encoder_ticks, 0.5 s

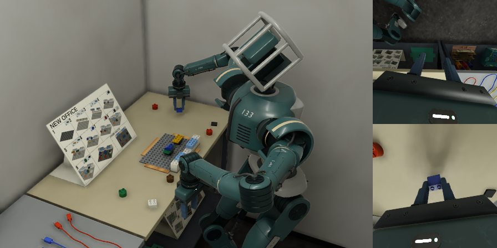R joints 83 121 -104 97 -90 70 -103, 154 -642 55, -1 -2 -100, -98 18 1, 31. L joints 102 46 -111 123 -90 75 22, 366 161 107, 0 0 -100, 81 58 0, 46. Torso joints 379. Base. Camera 707 1143 1103, -27 -81 -52, -95 31 1
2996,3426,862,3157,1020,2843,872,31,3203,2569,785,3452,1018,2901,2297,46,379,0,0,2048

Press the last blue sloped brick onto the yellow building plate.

2971,3449,944,3364,998,2903,832,0,3204,2569,785,3453,1019,2901,2297,46,378,0,0,2048
